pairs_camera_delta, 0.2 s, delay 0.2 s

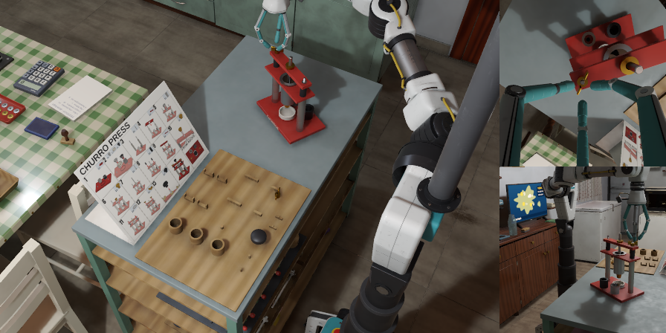R 82 -401 1822, 0 62 78, -34 74 -58, 28, tips 0 -21 199, 17 10 199, -18 10 199. Base. Camera 1461, 0 -62 -78

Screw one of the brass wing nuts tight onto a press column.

position x=+7 y=+6 z=-5 rotation rx=-0.2 ry=-40.1 rz=-50.0 grip=+1 thumb thumb_x=+0 thumb_y=+0 thumb_z=+0 index index_x=+0 index_y=+0 index_z=+0 middle middle_x=+0 middle_y=-1 middle_z=+0 | base forward=+0 left=+0 turn_left=+0.0
